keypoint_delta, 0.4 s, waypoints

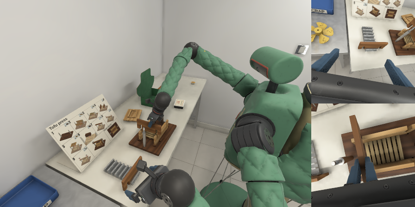R -32 598 775, -33 93 17, 44 -1 90, 11. L -53 521 347, -52 66 54, 67 -8 74, 110. Base. Camera 753, 0 50 87, 100 0 0

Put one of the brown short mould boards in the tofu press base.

R501533500503499511493499490 L500500500499501500499500500 B500500500
